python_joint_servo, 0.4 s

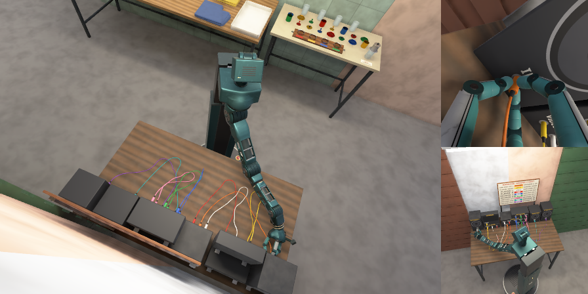R joints -24 44 49 -12 -37 93, 772 182 46, 86 -41 -30, -24 -85 48, 8, tips 0 -12 151, 11 6 150, -10 6 151. Torso joints 534. Base. Camera 807 -232 1374, -46 12 -88, 6 99 11
arm.servo_j([-0.424, 0.767, 0.859, -0.212, -0.637, 1.616])
arm.gripper.move(0.008)
arm.move_thumb(0.000, -0.012, 0.151)
arm.move_index(0.011, 0.006, 0.150)
arm.move_middle(-0.010, 0.006, 0.151)
torso.move(0.534)
base.move(0.000, 0.000, 0.000)

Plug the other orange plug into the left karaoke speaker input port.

arm.servo_j([-0.422, 0.766, 0.869, -0.215, -0.640, 1.615])
arm.gripper.move(0.001)
arm.move_thumb(0.000, 0.001, 0.143)
arm.move_index(-0.006, -0.004, 0.139)
arm.move_middle(0.007, -0.004, 0.138)
base.move(0.000, 0.000, -0.001)
